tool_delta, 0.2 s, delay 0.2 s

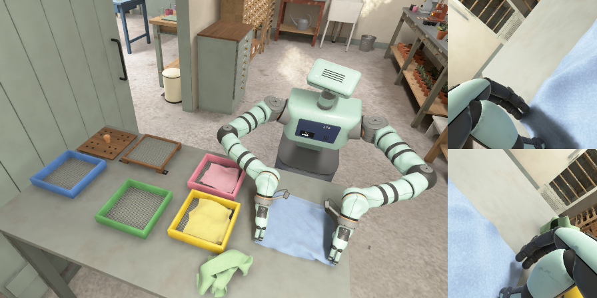R 171 838 549, 0 100 -1, -28 -1 -96, 37, tips 13 14 104, 18 64 105, 3 64 105. L 413 837 475, 0 100 -1, 39 1 92, 37, tips 13 -15 104, 18 -64 106, 3 -64 105. Base. Camera 858, 3 63 77, 100 -4 0

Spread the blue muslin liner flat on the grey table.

R501499503500500500499t500499500i500500500m500501499 L500500505500500500499t500500500i500500500m500500500 B500500500
